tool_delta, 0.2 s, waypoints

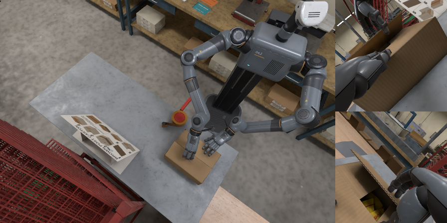R 212 1140 269, -4 99 -13, -30 -14 -94, 61, tips 17 8 123, 27 86 125, 6 85 125, -16 85 121. L 371 1240 340, -26 94 -23, 71 35 61, 28, tips 58 -103 74, 33 -143 96, 6 -153 101, -22 -144 97. Base. Camera 1299, 6 91 42, 100 -7 0

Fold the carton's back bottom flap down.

R504490514508501500484t500500500i499490500m500500501r500500500 L501504507494501500486t500500500i500502502m500510510r500500501
